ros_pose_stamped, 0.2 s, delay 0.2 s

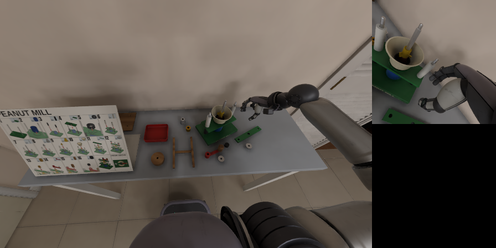R 464 -301 155, -4 16 -99, 97 23 0, 40, tips 12 13 104, 20 66 105, 6 65 105, -8 34 56. Base. Head -4 54. Camera 123 -8 573, 59 -4 -81, -7 -100 0
pose: {position: {x: 0.4637, y: -0.3008, z: 0.1552}, orientation: {x: -0.617, y: -0.782, z: -0.052, w: 0.066}}
gripper: {position: 0.0398}
thumb: {thumb_x: 0.0125, thumb_y: 0.0132, thumb_z: 0.1044}
index: {index_x: 0.0195, index_y: 0.0658, index_z: 0.1054}
middle: {middle_x: 0.0056, middle_y: 0.0653, middle_z: 0.1053}
ring: {ring_x: -0.0084, ring_y: 0.0338, ring_z: 0.0558}
base: {forward: 0.0000, left: 0.0000, turn_left: 0.000}
head: {pan: -0.066, tilt: 0.942}

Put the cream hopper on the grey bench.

pose: {position: {x: 0.4844, y: -0.2189, z: 0.2213}, orientation: {x: -0.669, y: -0.726, z: -0.105, w: 0.117}}
gripper: {position: 0.0405}
thumb: {thumb_x: 0.0125, thumb_y: 0.0125, thumb_z: 0.1046}
middle: {middle_x: 0.0056, middle_y: 0.0654, middle_z: 0.1053}
ring: {ring_x: -0.0084, ring_y: 0.0337, ring_z: 0.0561}
base: {forward: -0.0001, left: 0.0000, turn_left: 0.000}
